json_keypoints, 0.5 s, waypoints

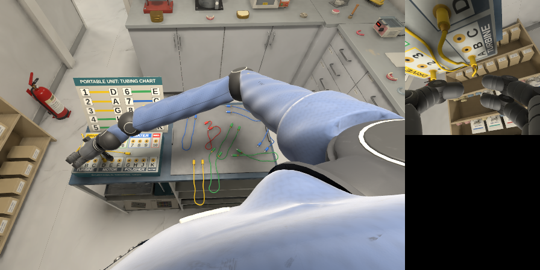R 687 293 136, 42 66 -62, -69 68 26, 24, tips 0 -24 159, 15 23 160, -15 23 160. Base. Head -25 58. Camera 120 -32 900, 47 -22 -85, -43 -90 0
{"arm": {"points": [636.0, 213.8, 209.8, 701.9, 278.3, 129.8, 671.3, 308.5, 141.3], "thumb": [0.0, -24.1, 158.7], "index": [15.2, 22.7, 160.1], "middle": [-15.2, 23.0, 160.1]}, "base": [0.0, 0.0, 0.000], "head": [-0.441, 1.017]}

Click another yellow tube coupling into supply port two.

{"arm": {"points": [655.3, 173.2, 248.6, 694.0, 193.7, 134.7, 659.6, 221.9, 136.8], "thumb": [0.0, -24.7, 158.9], "index": [15.2, 23.1, 160.0], "middle": [-15.2, 23.4, 159.5]}, "base": [0.0, 0.1, 0.000], "head": [-0.439, 1.017]}
